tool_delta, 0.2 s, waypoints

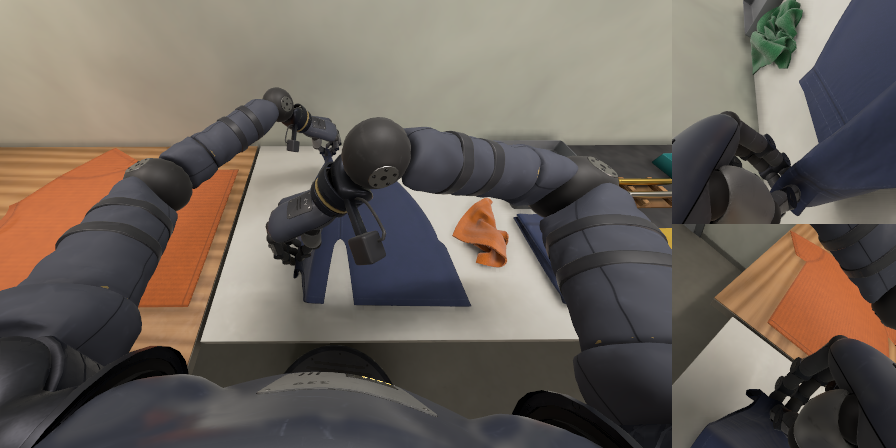R -62 347 181, -1 100 -1, -100 -1 -5, 0, tips 16 47 121, 22 59 125, 4 57 124, -12 53 122, -28 55 109. L -29 451 605, 2 95 31, -99 7 -16, 1, tips 16 -43 122, 20 -60 125, 4 -58 125, -13 -54 122, -28 -56 109. Base. Head 6 54. Camera 561, 0 81 58, 100 0 0

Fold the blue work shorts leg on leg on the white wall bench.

R502465492501500498500t503525486i498481492m501492496r500501500l500500500 L502482497500499498499t504473486i500520492m500509496r500499500l500499500 B500500500
